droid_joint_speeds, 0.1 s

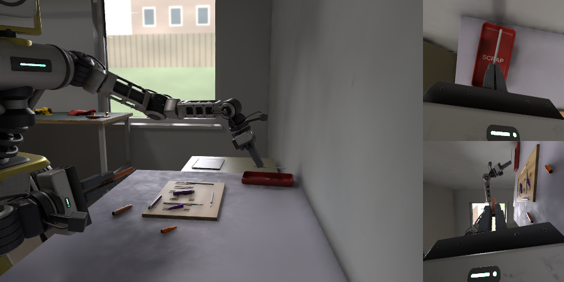R joints -1 29 -8 101 -57 64 -9, 393 -109 139, 22 97 10, 20 5 -98, 8. L joints 50 44 -43 66 -130 65 17, 616 402 64, 48 6 -88, 11 -99 -1, 2. Torso joints 363. Base. Camera 780 -617 334, -31 93 -19, 95 31 0

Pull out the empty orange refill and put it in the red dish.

[0.00, 0.00, 0.00, 0.00, 0.00, 0.00, 0.00, 1.00, -0.15, -0.01, 0.00, -0.07, 0.02, -0.19, -0.02, 1.00, 0.001, 0.000, 0.000, 0.00]
